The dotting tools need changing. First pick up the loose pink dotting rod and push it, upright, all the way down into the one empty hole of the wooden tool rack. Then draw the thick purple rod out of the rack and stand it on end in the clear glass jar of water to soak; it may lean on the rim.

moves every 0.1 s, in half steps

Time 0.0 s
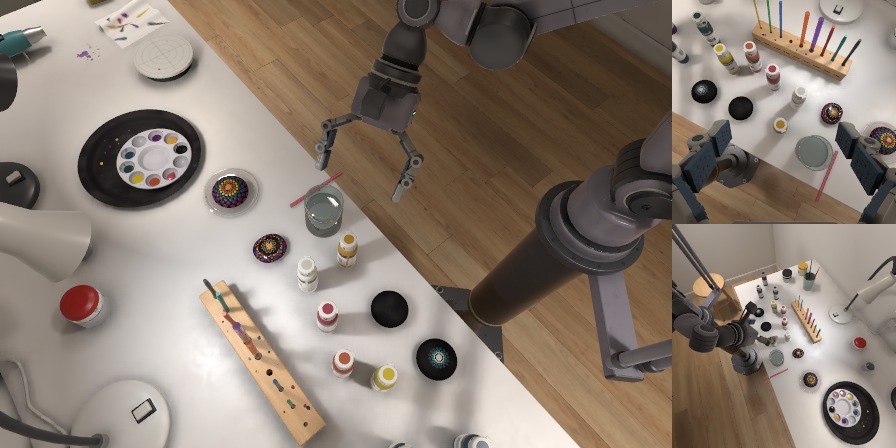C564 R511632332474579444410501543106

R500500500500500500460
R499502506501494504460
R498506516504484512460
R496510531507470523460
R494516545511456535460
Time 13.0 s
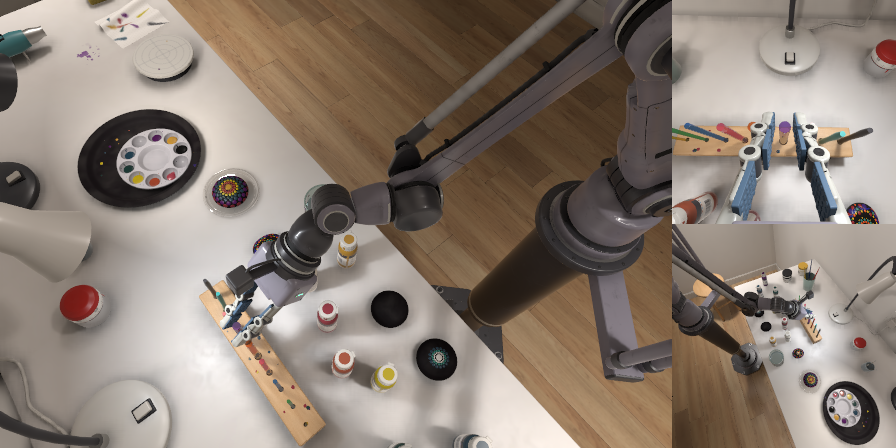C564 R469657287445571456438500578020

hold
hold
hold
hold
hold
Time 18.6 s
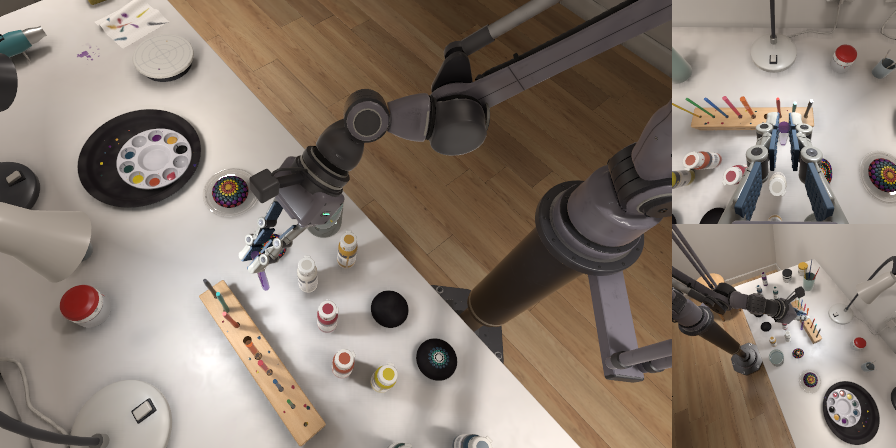C564 R478635308444571457440500580010

R542488599500504500500
R545492597502506500500
R547494593502508500500
R549496594502508498500
R548500588502508498500
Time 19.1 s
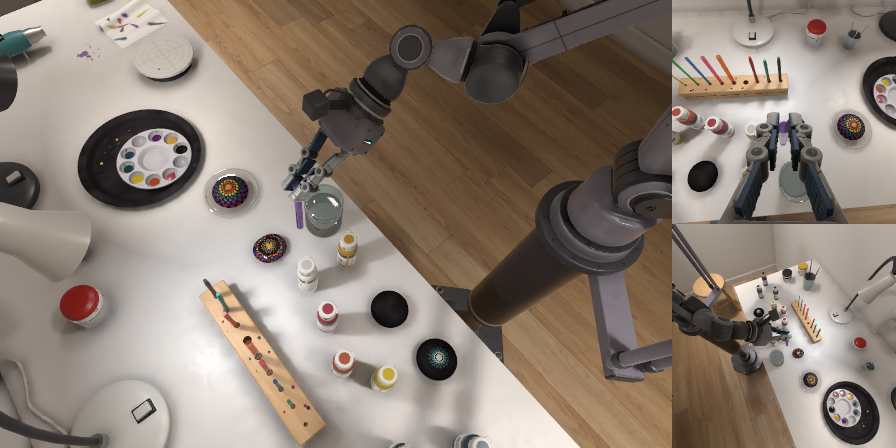C564 R491633334441571461444500583010

R548504582500508500500
R542504569500506500500
R529504547502504500500
R516502528
R506502511500502498500
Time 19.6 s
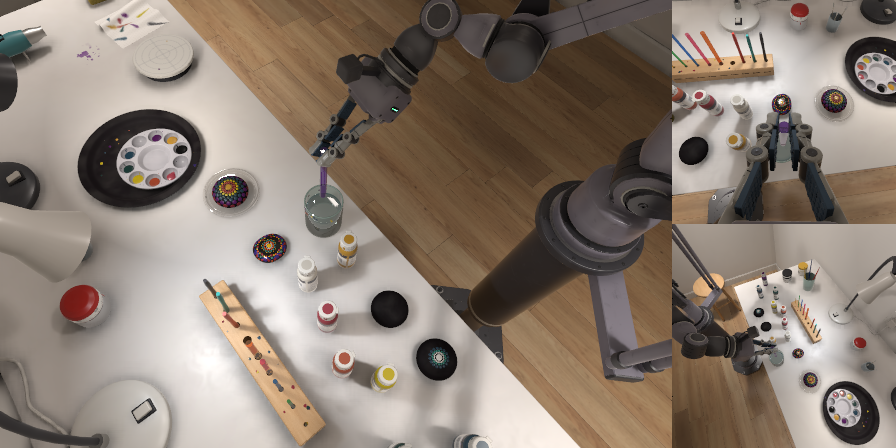C564 R499634348440571464448500585010

R500500502
hold
hold
hold
hold
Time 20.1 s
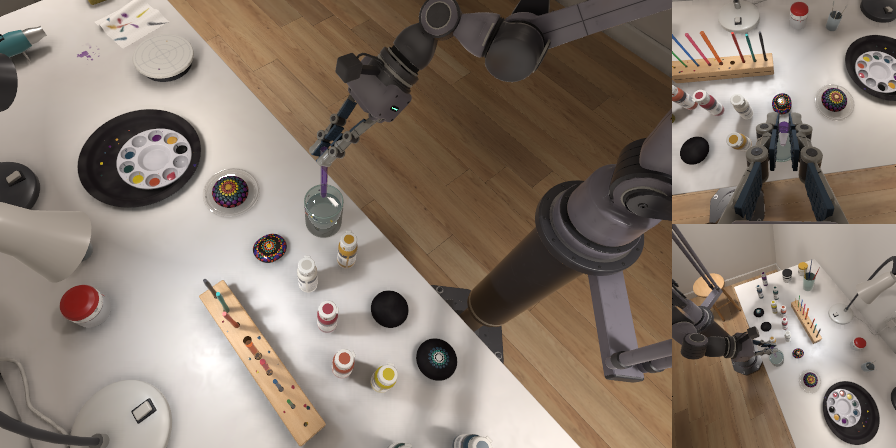C564 R499634348440571464448500586010

hold
hold
R500516500
R500536500
R500554500
R500566502
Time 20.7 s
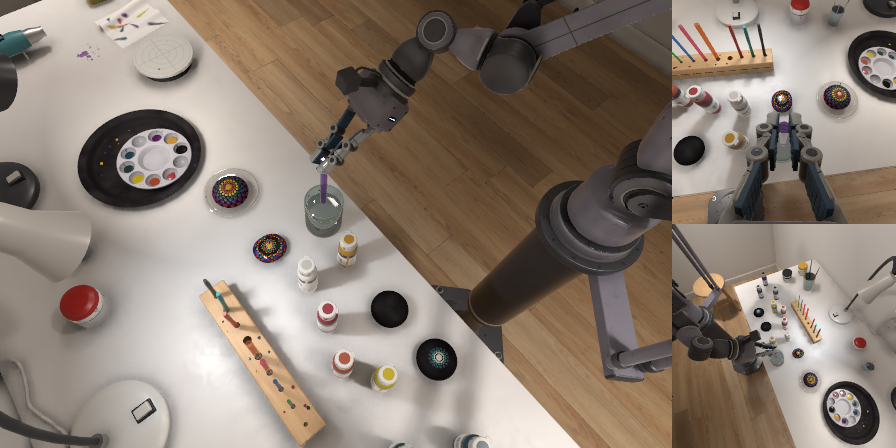C564 R499641348440571463448500586010

R500570502
R500566500
R500554500
R500538500
R500524500
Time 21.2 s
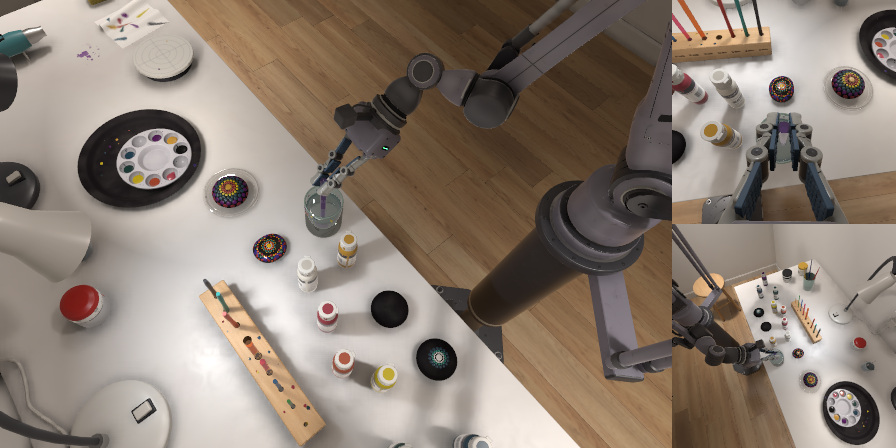C564 R499657348440571464448500586010

R500516500
R500510500
hold
hold
R500506500502500500540
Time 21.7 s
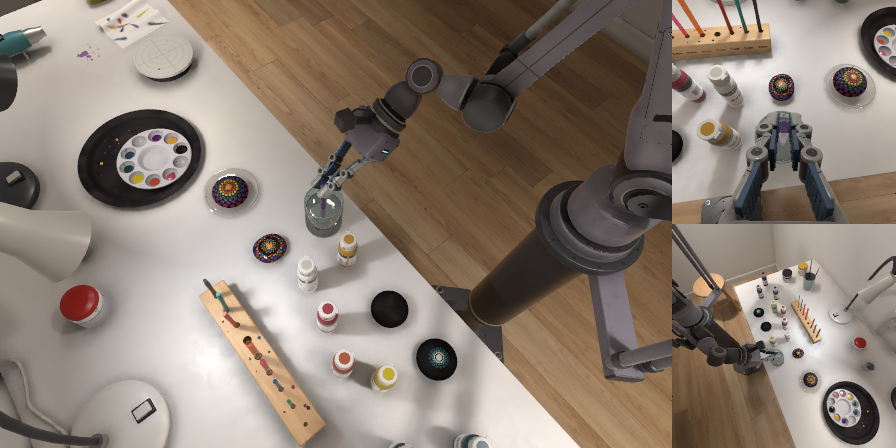C564 R499658348439571463448500586010

hold
hold
hold
hold
hold
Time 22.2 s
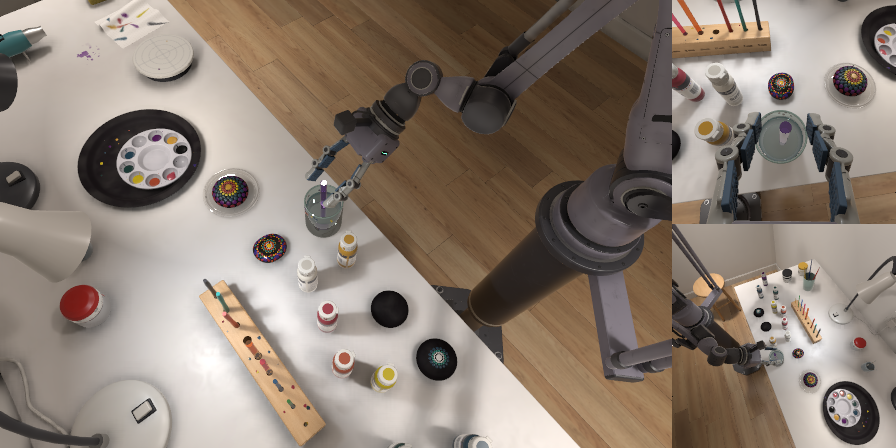C564 R499659348439571464448499586050

R502498502
R511488507
R520476513
R535460521
R546446526
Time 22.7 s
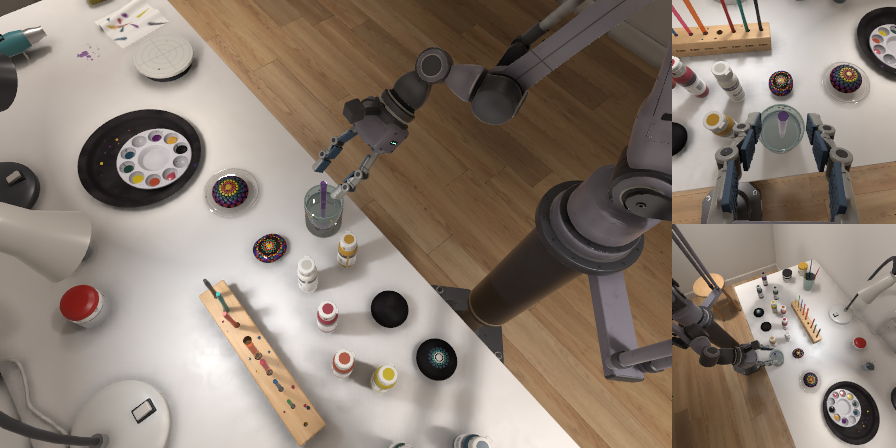C564 R504654351440571464448500586050

R550440529
R546444530
R537458523
R524472515
R511486507
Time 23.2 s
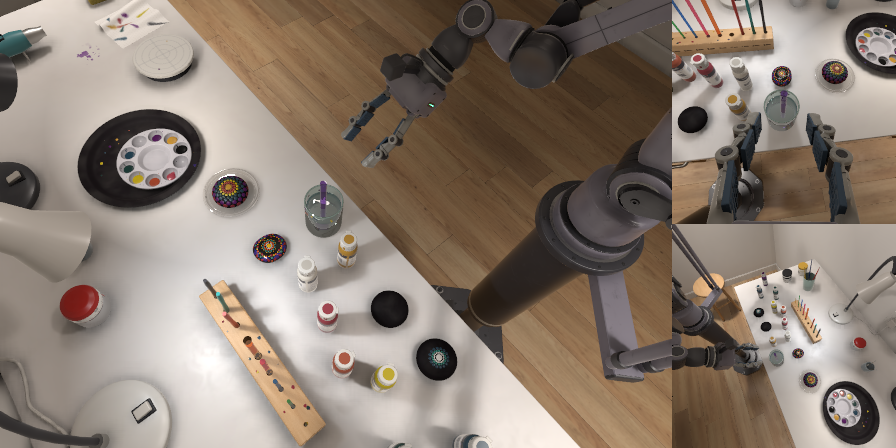C564 R515641357440571464448500586050

hold
hold
hold
hold
hold
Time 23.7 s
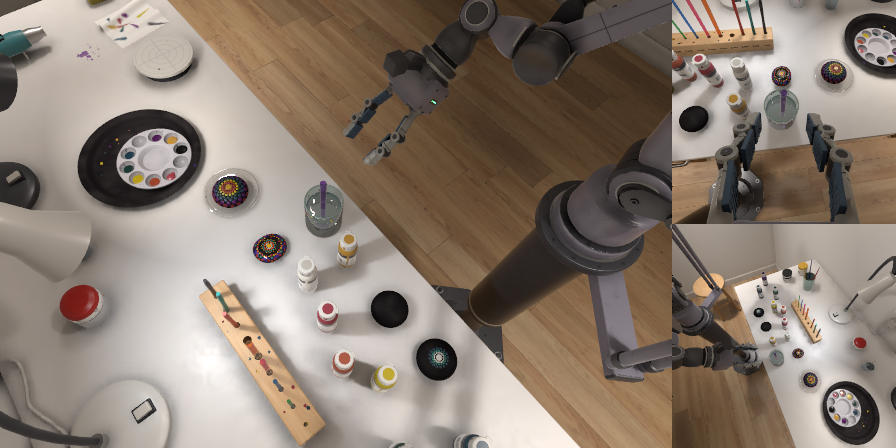C564 R515640357439571464448500586050

hold
hold
hold
hold
hold
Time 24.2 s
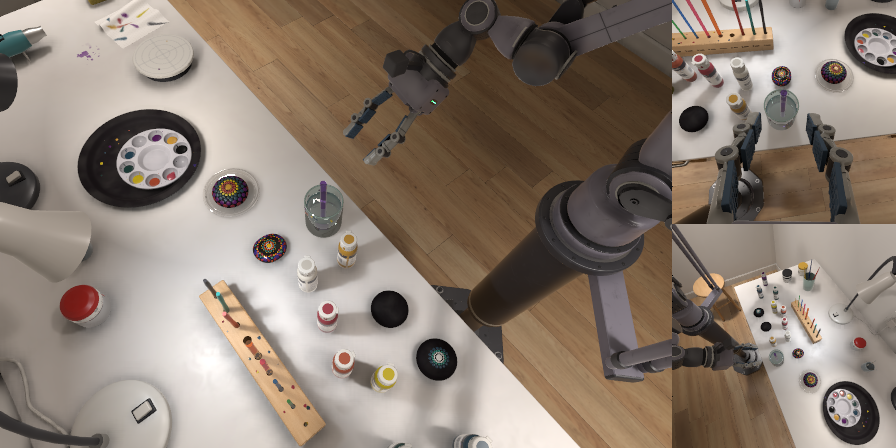C564 R515640357439571464448500586050

hold
hold
hold
hold
hold
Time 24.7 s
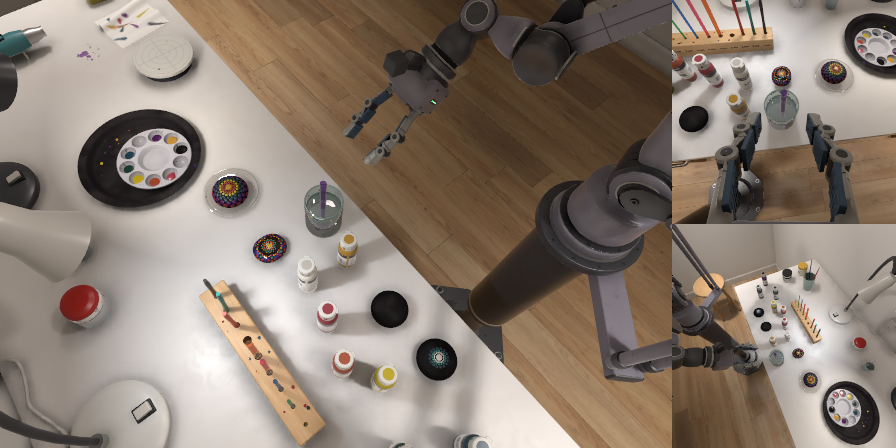C564 R515640357439571464448500586050

done
